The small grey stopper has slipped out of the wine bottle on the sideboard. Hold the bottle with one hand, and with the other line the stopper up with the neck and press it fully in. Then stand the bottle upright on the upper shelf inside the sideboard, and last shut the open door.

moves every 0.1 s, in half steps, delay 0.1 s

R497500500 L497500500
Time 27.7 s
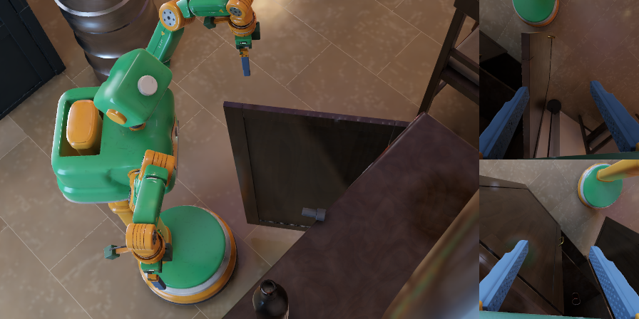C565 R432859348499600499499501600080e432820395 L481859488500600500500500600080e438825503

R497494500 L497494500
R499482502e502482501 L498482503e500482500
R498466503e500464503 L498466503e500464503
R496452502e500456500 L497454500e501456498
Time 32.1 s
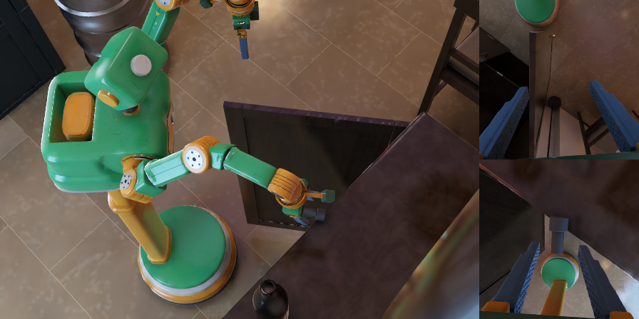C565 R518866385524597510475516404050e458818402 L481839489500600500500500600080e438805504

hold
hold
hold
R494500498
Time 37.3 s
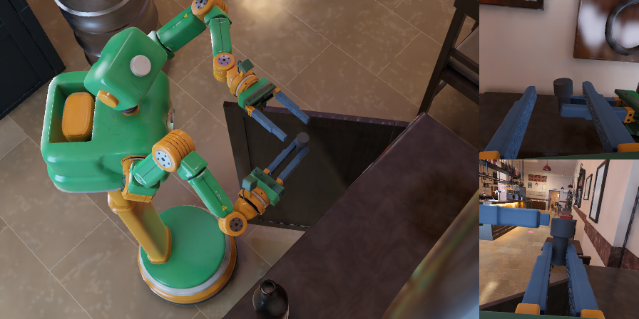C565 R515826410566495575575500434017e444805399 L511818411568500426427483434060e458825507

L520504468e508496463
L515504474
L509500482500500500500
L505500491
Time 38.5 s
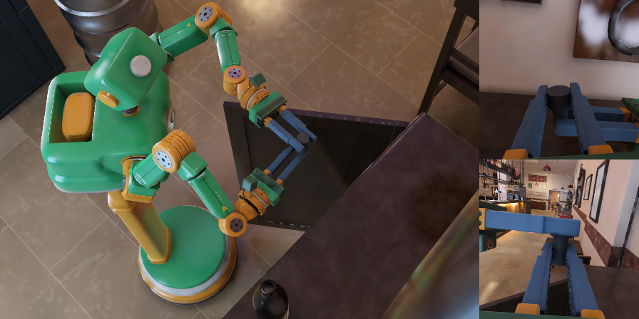C565 R515826409566495575575501434017e444805399 L516819403567501426428482434027e461825497

L496498505500500500500
hold
hold
hold
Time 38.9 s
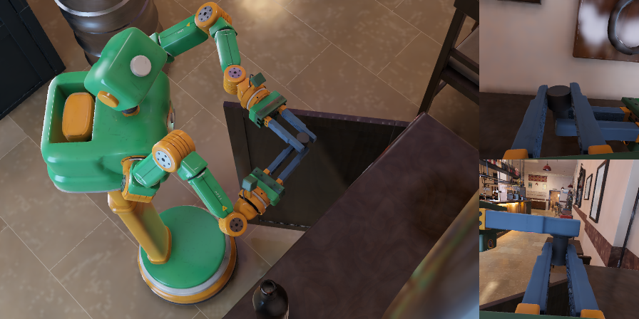C565 R515825409566495575575501434016e444805399 L516819403567501426427482434027e461825497

hold
hold
L496498505
hold
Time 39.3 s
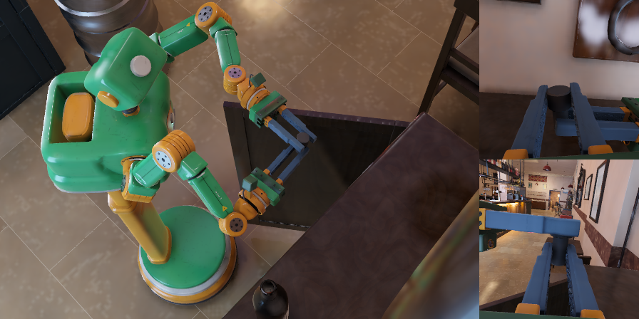C565 R515825409566495575575501434016e444805399 L516819403567501426427482434027e461825497

hold
R496500502498500499540
R496500502500500500540
R496500502500500500540
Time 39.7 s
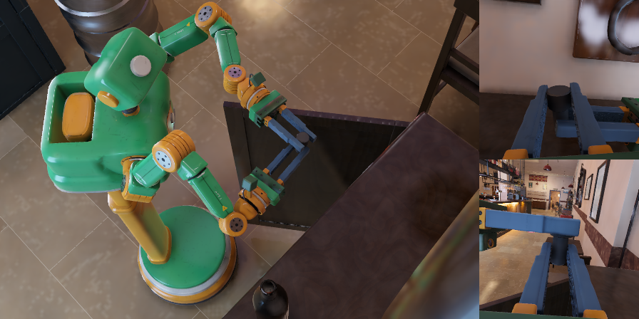C565 R514825409566496575575500434031e444805399 L516818404567501426427482434027e461825497

R498500503500500500529
hold
hold
R492498497
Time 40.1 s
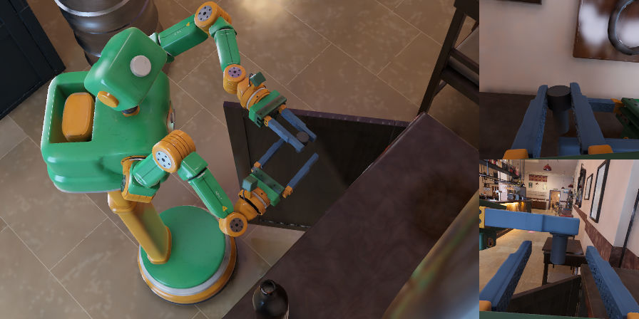C565 R515826409566496575575501434071e444805399 L516818404567501426427482434027e461824497

R486500489
R474498472498504499500
R463496450497510500500
R457490428496520502500
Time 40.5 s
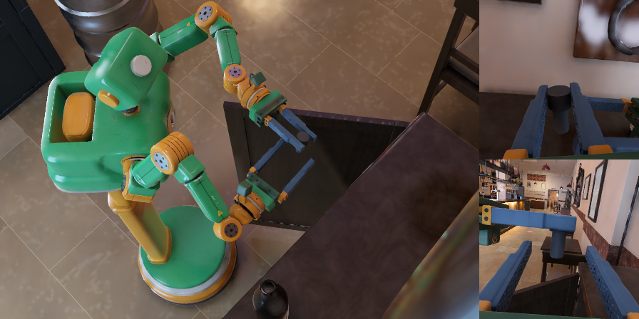C565 R511825405568496574574500432071e443805397 L517818404567501426427482434027e461824497

R456484410496532505500
R459480400495540506500 L495496503
R463476395495546506500 L492490504500498497500
R465474392495550509500 L489478501498494493500
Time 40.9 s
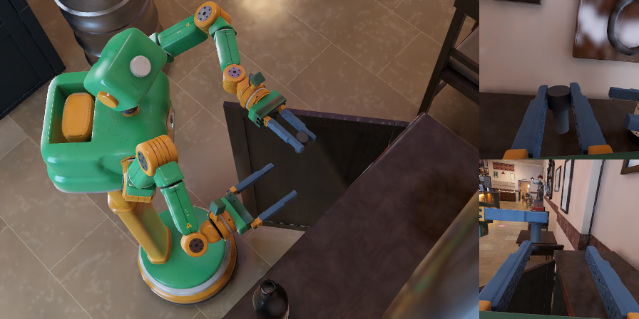C565 R503822385583501555555500417071e436801395 L516818404567501426427482434027e461824497

R465474389495552509500e487496513 L483464499496492489500
R463474385497554508500e505502514 L477450497495490486500
R463472385498554509500e513504510 L471440495495490483500
R460472385498554509500e518506504 L470436497496488482500
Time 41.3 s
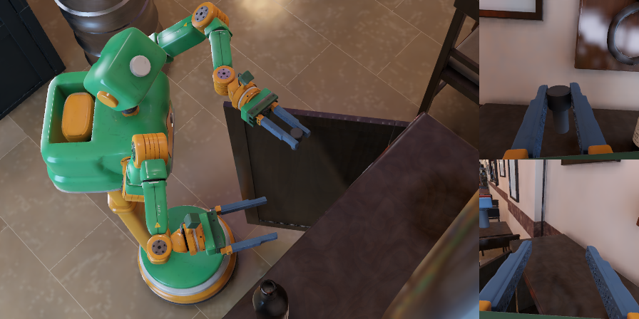C565 R496817360597508521521500402071e432800397 L513810403572494431430487429027e460822495

R460472385498554509500e521508499 L467434497496486482500
R461474391501550508500e525510491 L470438497496486482500
R464476403501546508500e527512488 L474444497498488483500
R472480425501536506500e522510492 L478458498498492486500
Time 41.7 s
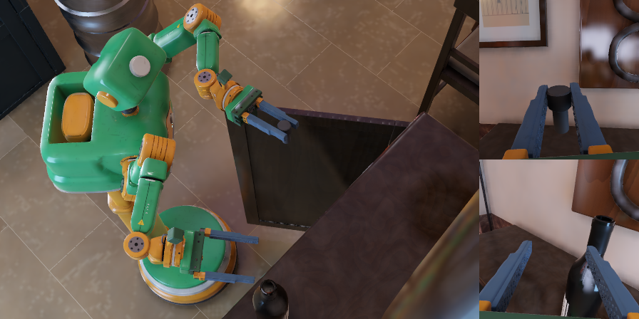C565 R488811337598515486486500401071e436801396 L507797401577483438436494423027e456816490

R480486451500526503500 L484472500499496492500
R487492475500516500500 L492484504498498496500
hold
L496498505
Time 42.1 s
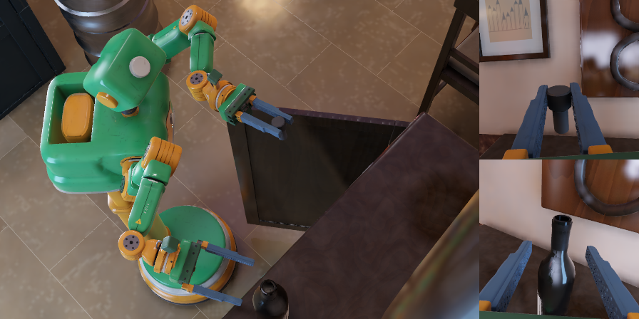C565 R484809327594517471470500405071e438802394 L505791401578479441439497421027e453814487

R498498503
hold
R500498500
R506500499
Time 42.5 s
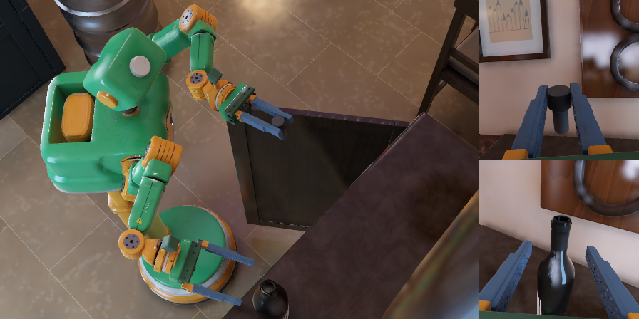C565 R485809327594517470470500405071e438802394 L505791401578479441439497421027e453814487

R514500498
R524502496
R533502490
R541502489
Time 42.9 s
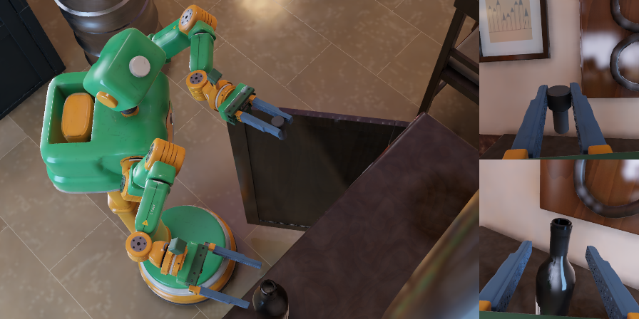C565 R489809326594517470470500405071e440803394 L505791401578479441439497421027e453814487

R540502488
R536502490
R528502494
R517500498
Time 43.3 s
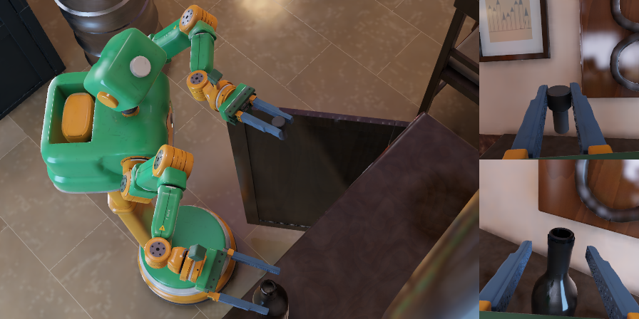C565 R498810323594517471470500405071e444806391 L505791400578479441439497421027e453814487

R507498501497500500460
R499498502497500500460
R496498502500500500460
R496500502500502500463
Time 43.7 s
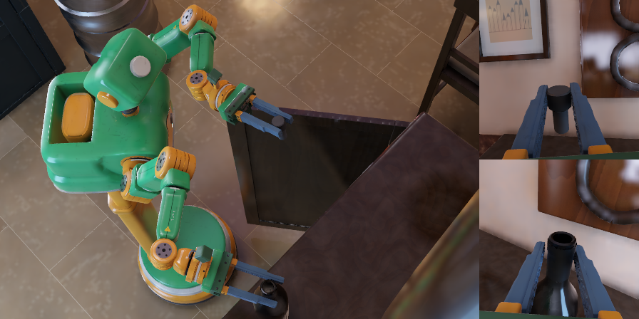C565 R500810322594517470470499405028e445807391 L505791401578479441439497421027e453814487

hold
hold
R499498504
R498494503
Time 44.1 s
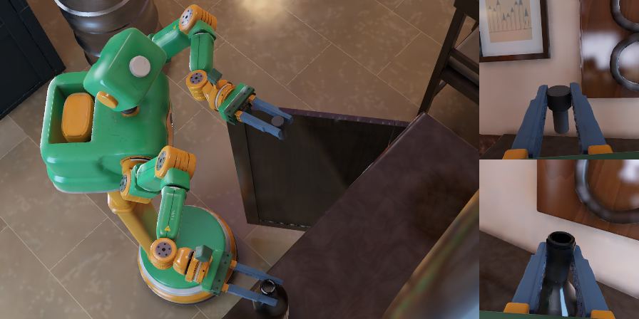C565 R500810322594517470469500405028e445807391 L505791401578479441439497421027e453814487

R498488506500498500500
R498480509498496499500
R499474517498490499500
R502472530500482497500
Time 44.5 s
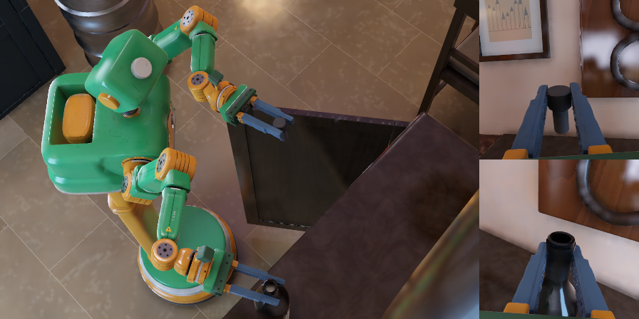C565 R501809322594518472472500404028e444806390 L505792400578479441439497421027e453814487

R505470542500474497500
R508474552497466498500
R509486560497458498500
R510494569500452497500
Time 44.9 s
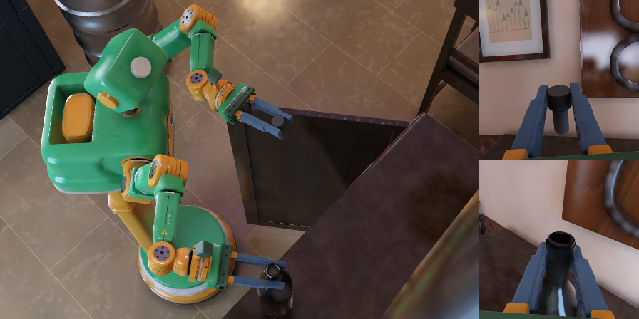C565 R503804331598518493492500400028e441805386 L505791401578479441439497421027e453813488

R506494573500448497500
R500496574498448499500
R498496574497450498500
R502496575498456499500
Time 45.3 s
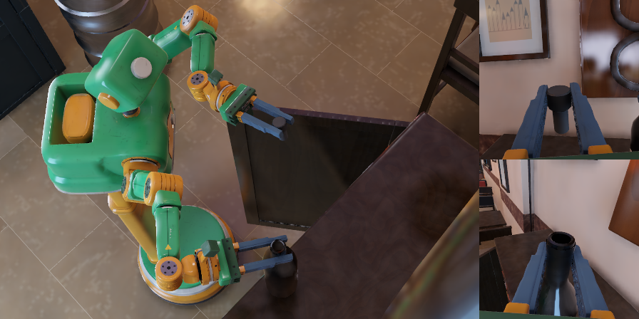C565 R505804345594518529529500404028e438807378 L505791400578479441439497421027e453813488

R514498577500462497500
R525498578500468497500
R537500580500472497500
R547502580498476499500
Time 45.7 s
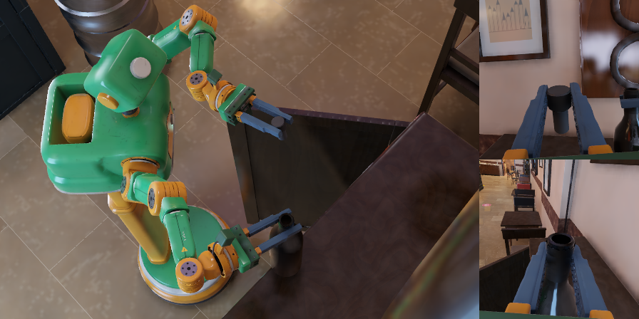C565 R510804360583517553554500416027e440810374 L505791400578479441439497421027e453813488

R550502579497480500500
R548502575499484502500
R541504570500484500500
R533506562498486499500
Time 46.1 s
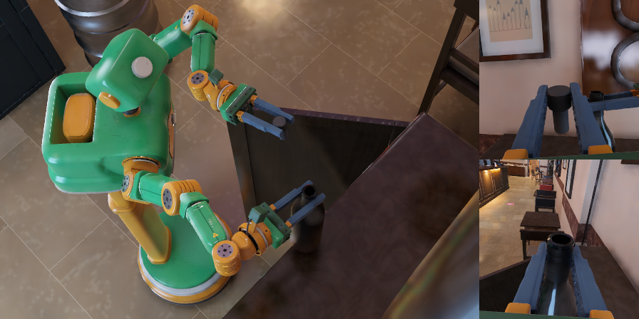C565 R523806378573517566567500426027e448815376 L505791401578479441439497421027e453813487

R526510548498490499500
R517512536500492500500
R509514525
R499514514
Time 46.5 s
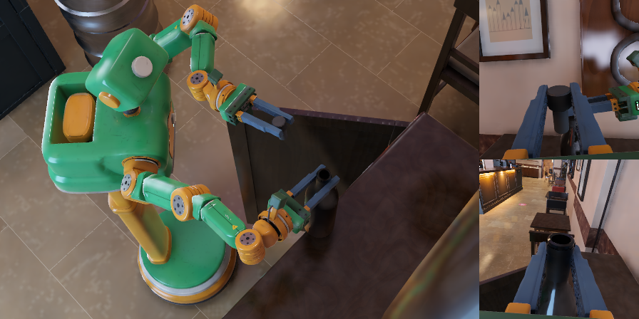C565 R529808385568517571572500431027e452819375 L505791400578479441439497421027e453813487

R493510509
R491506508
hold
hold
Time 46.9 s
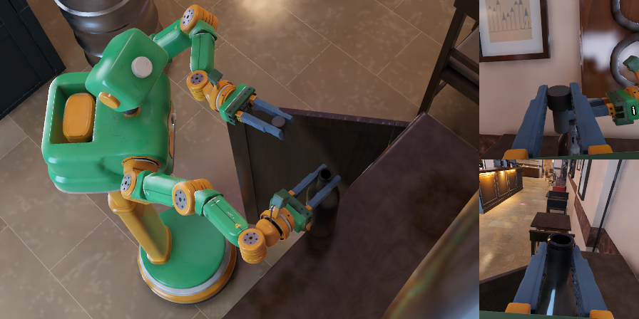C565 R529810386569517571572499430027e452818378 L505791401578479441439497421027e453813487

hold
hold
hold
R491502508498498499500
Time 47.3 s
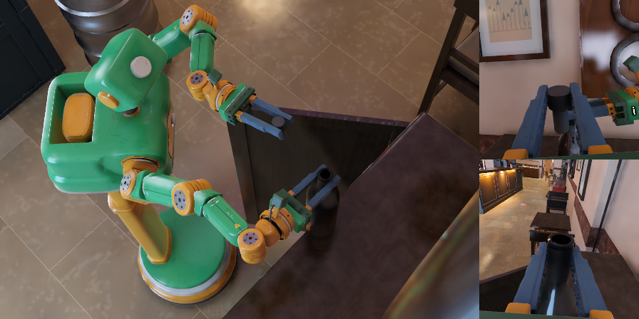C565 R529810386569517571572499430027e453818377 L505791400578479441439497421027e453813487

R487502513
R484500518495500496500
R480500522492500494500
R477500526491500493500 L500500503
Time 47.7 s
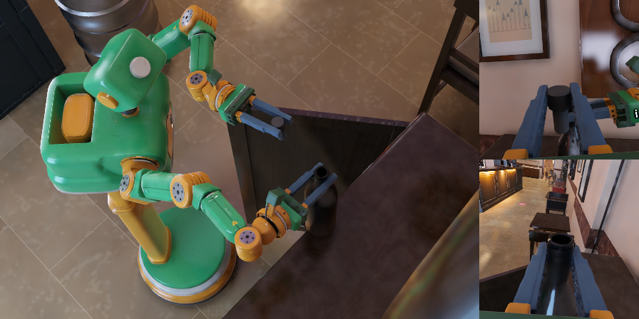C565 R527810387569516570572495430027e452816381 L505791400578479441439497421027e453813487

R473502527489498491500 L501498498
R473502527489498491500 L505498491
R475502526489498491500e487482533 L511498486500498497500
R477502523491498493500e483482528 L516498480
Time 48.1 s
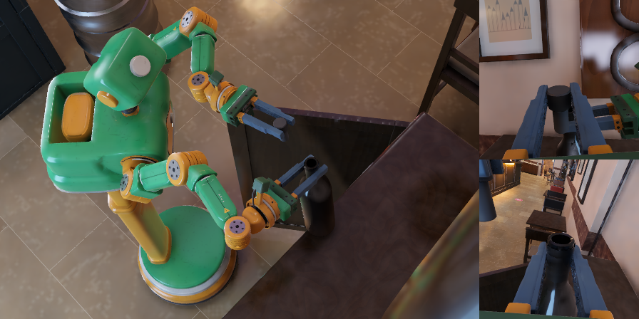C565 R522810392571517569571485431027e451811391 L506791399578479441439497421027e453814486

R478504521492498494500e484486523 L517496478
R482502516494498495500 L516496480
R487502513495498496500 L516496480
L515496481498500499500
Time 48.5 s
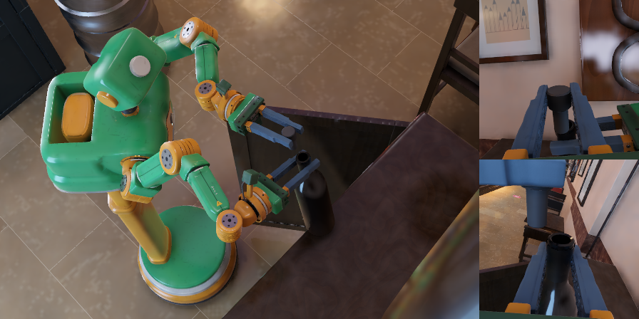C565 R518811395571516568570478432027e447807397 L511790393578478441439497421027e454816478

L512496484
L507496491
L502498497
L499500502
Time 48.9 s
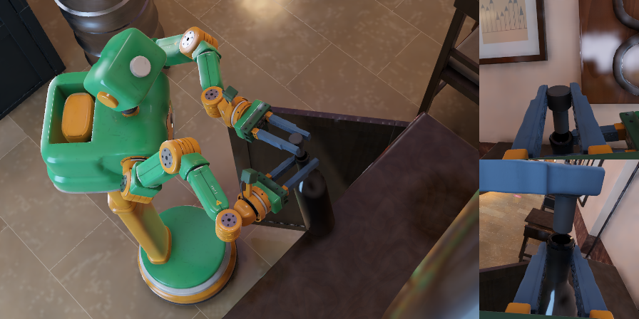C565 R518811396571516568570478432027e447807397 L513790390578477441439497421027e453817474

hold
hold
L498498503
hold
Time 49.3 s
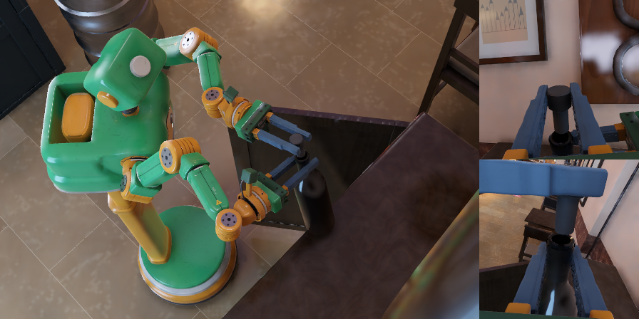C565 R518811396571517568570478432027e447807397 L513790390578477441439497421027e454817473

hold
L496500505500506497500
L496502505500514497500
L496504505502520497500
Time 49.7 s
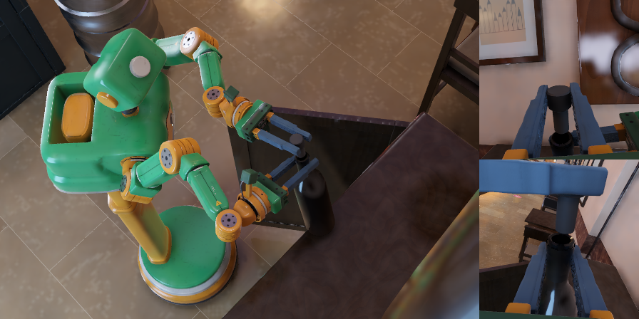C565 R518811395571516568570478432027e447807397 L513790389576476439437498422027e454817474

L495504503504526495500
L494504501504528495500
L494504501504528495500
L494506501507528495500
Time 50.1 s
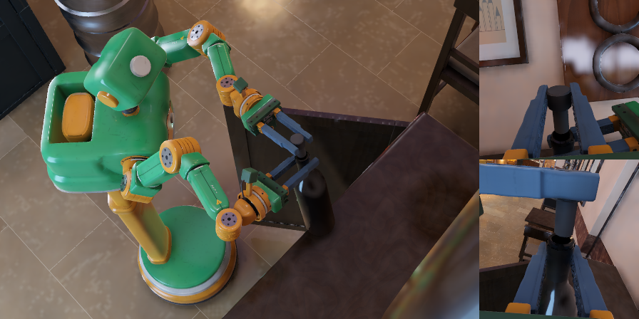C565 R518811396571517568570477432027e447807397 L513791389562476426424501435027e458820480

L493506499507530495500
L493504499505530497500
L493502502504528495500
L493502502504522495500
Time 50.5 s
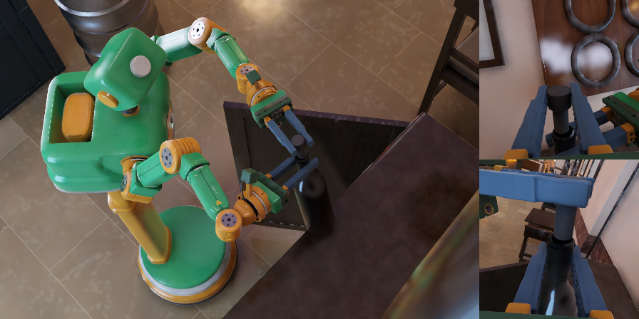C565 R518811396571516568570478432027e447807397 L512792389544477413412506454027e458820483

L493504502502516497500
L493502502
L496502502
L496502502500500500500
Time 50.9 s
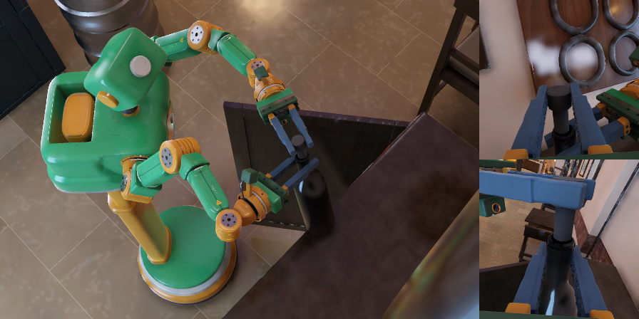C565 R518811396571516568570478432027e447807397 L512792389535477409408509462027e458820481

hold
hold
hold
hold
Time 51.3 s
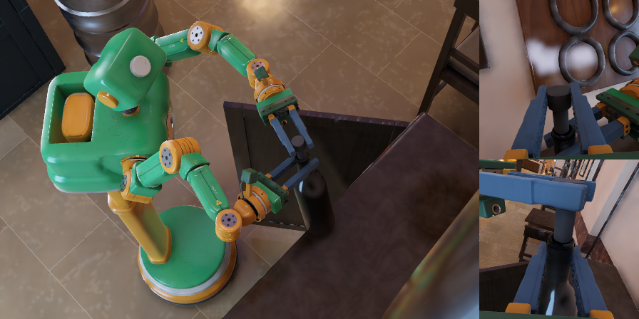C565 R518811396571516568570478432027e447807397 L512792388535478409408508462027e458820481

L496500505
hold
hold
L493502505
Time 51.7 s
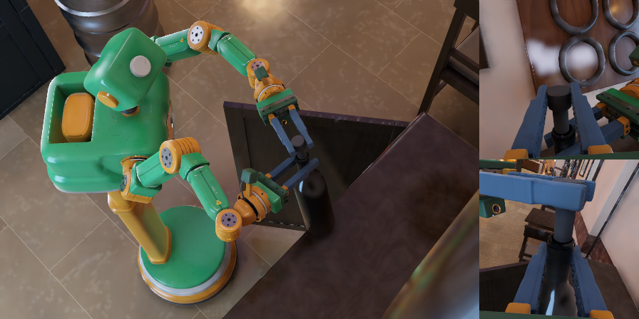C565 R518811396571517568570478432027e447807397 L512792389535478409408508462027e458820481

L492502507
hold
hold
hold
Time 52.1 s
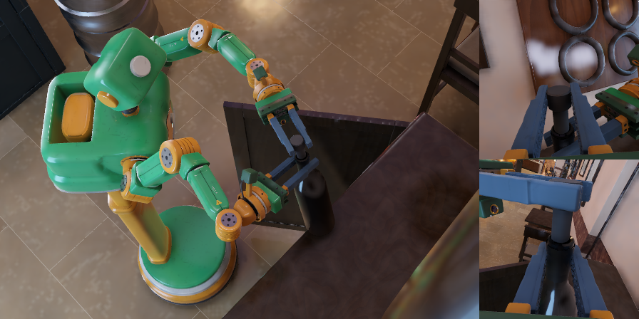C565 R518811396571517568570478432027e447807397 L511792389535478409408508462027e458820482

L496500502
hold
L496500502
hold
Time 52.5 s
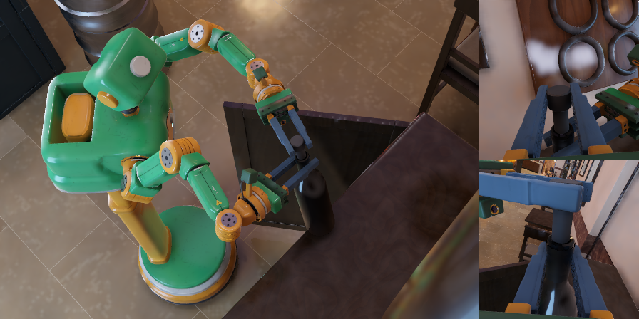C565 R518811396571516568570478432027e447807397 L511793389535478409408508462027e458820482

hold
hold
hold
hold
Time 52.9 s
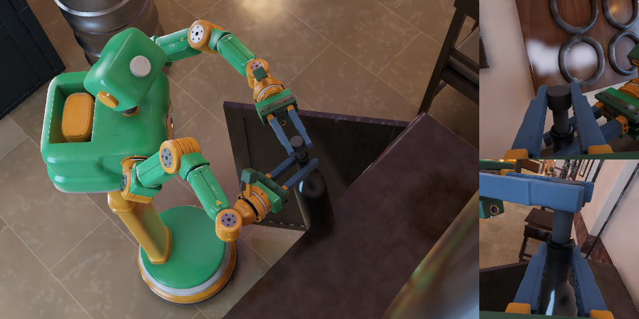C565 R518811396571517568570478432027e447807397 L511793389535478409408508462027e458820482

hold
L498502503
hold
L496502502
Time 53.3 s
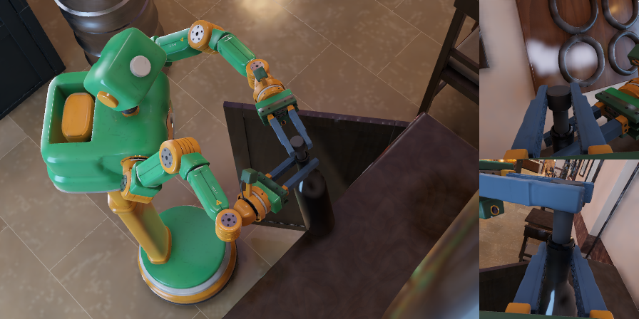C565 R518811396571516568570478432027e447807397 L511793389535477409408508462027e458820481

L498504503
hold
L498506503
L499506502
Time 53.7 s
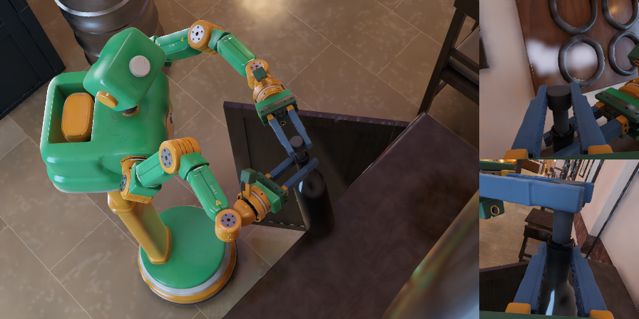C565 R518811396571516568570477432027e447807397 L511793389535477409408508462027e458820481

hold
hold
hold
hold
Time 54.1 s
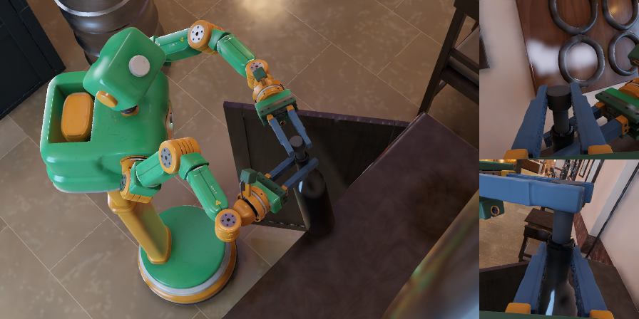C565 R518811396571516568570477432027e447807397 L511793389535477409408508462027e458820481

hold
L499506502500498500500
L500506503500496500500
R499500504499500502500 L500508503499496502500
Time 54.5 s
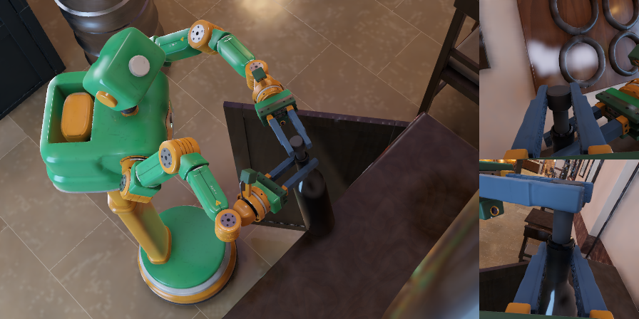C565 R518811396571516568570477432027e447808397 L511793389536476410408508461027e459821482

L502508501499494502500
L500508500502494501500
L500508500502494501500
L500508500499494502500
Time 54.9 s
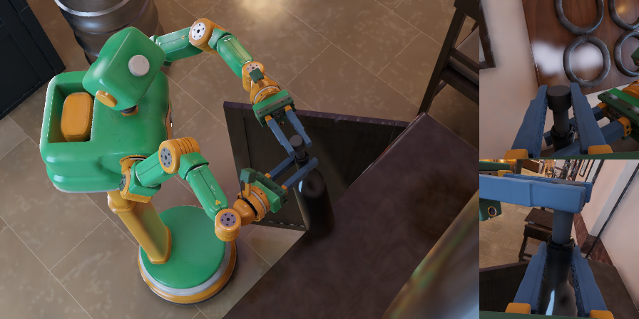C565 R518811396571517568570477433027e447808397 L511793389540476412410507457027e459821483

L502506501499494502500
L502506501500494503500
L502508501500496503500
L500508500499496502500
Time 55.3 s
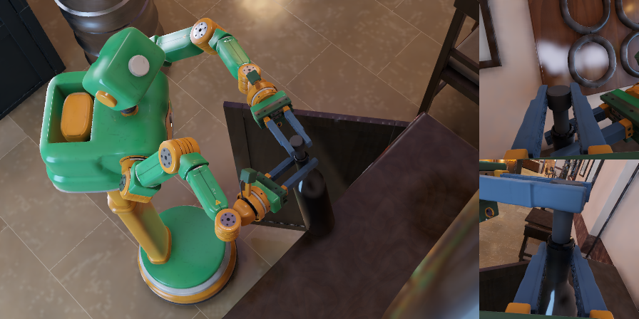C565 R518811396571517568570477433027e447808397 L512793389544476414412506453027e460822483

L503508500499494502500
L503508500500494503500
L503508500500494503500
L502508501499494502500
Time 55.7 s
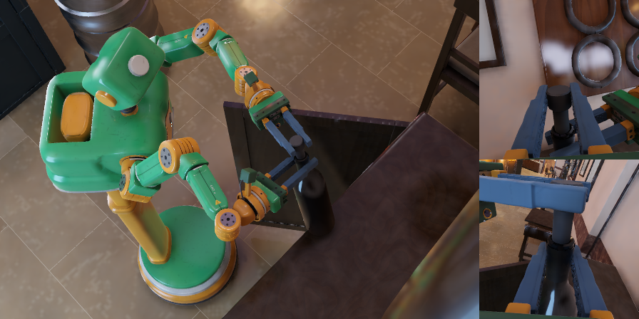C565 R518811396571517568570477433027e447808397 L512793389548475416414506450027e461823483

L502508501499494502500
hold
hold
hold
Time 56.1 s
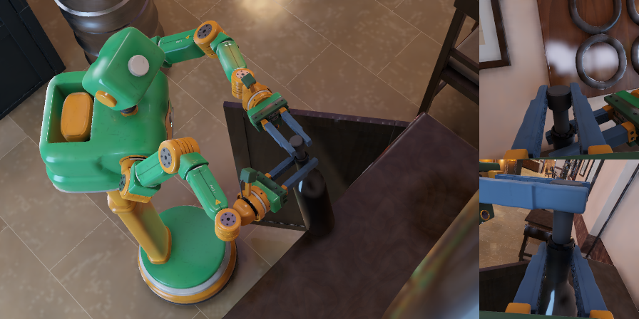C565 R518811396571517568570477433027e447808397 L512793389550475417416506447027e461825483

hold
hold
L501508498500498503500
L503508500499496504500
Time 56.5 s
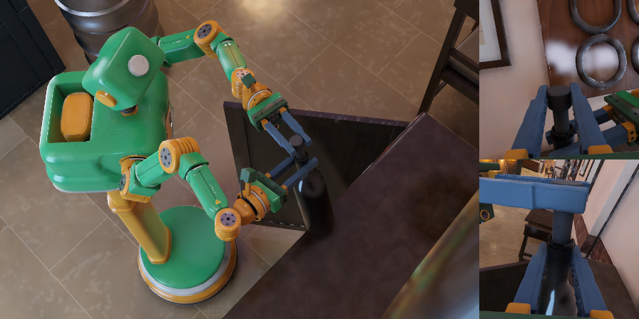C565 R518811396571517568570477433027e447808397 L512793389551475418416505447027e461825483

L503508500499494504500
L503508500499494504500
L503508500500494503500
L503508500499494502500
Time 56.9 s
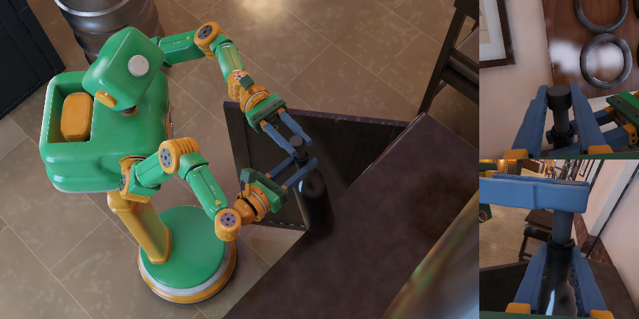C565 R518811396571517568570477433027e447808397 L512793389554475420418504443027e462825482

L502508501499494502500
L502508501499496504500
L503508500499496504500
L503508500499494504500
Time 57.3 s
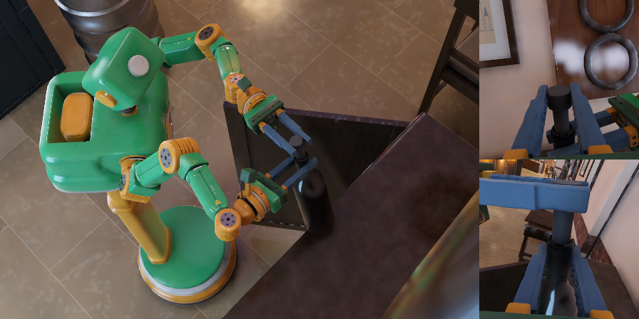C565 R518811396571517568570477433027e447808397 L512793389558474422420503440027e462826482

L503508500498494503500
L503508500499494502500
L503508500500494503500
L502508501500494503500
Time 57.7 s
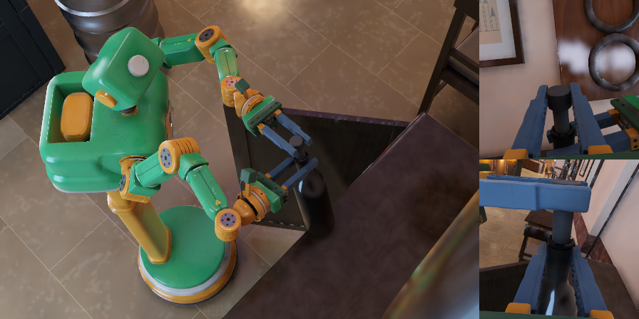C565 R518811396571517568570477432027e447808397 L512793389561474425423502436027e462827480

L502508501500494503500
L503508502500494503500
hold
hold
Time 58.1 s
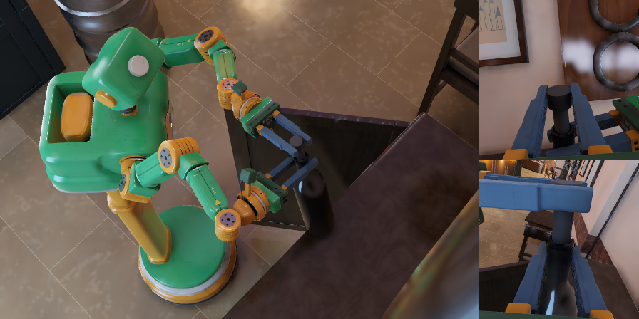C565 R518811396571517568570477433027e447808397 L513793389565474428426501433027e462826479

hold
hold
hold
L501508498500498503500
